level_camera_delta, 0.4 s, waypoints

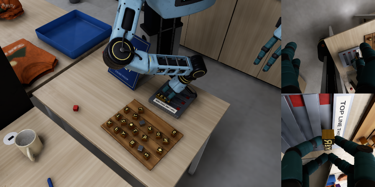R 120 771 685, -41 90 16, -62 -15 -77, 16, tips 19 -16 131, 19 17 131, -19 6 127, -19 -6 127. L 442 475 580, 0 100 0, -88 0 -48, 112, tips 19 66 131, 19 -66 131, -19 -66 131, -19 66 131. Base. Camera 836, 0 75 67, 100 0 0

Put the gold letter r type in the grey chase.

R500513502501500498485t500511496i500481492m500493497r500507497 L500500500 B500500500
